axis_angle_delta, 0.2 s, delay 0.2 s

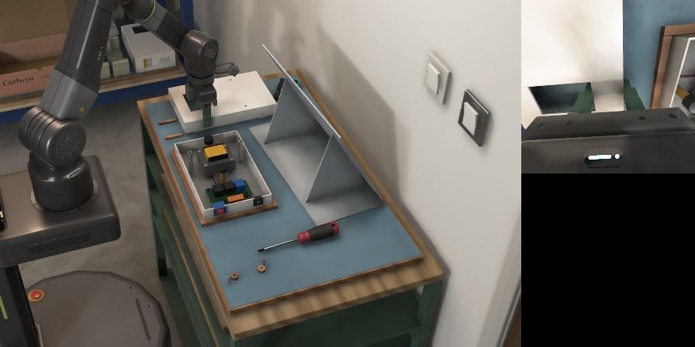R 474 163 53, -1 0 -100, 0 -100 0, 43. Base. Camera 19 -1503 1370, 26 70 -66, 94 -34 1

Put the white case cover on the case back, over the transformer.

position: 0.0 -0.2 6.4; rotation: 0.59 -0.74 0.33 0.5; gripper: 3.3
base: 0.0 0.0 0.0
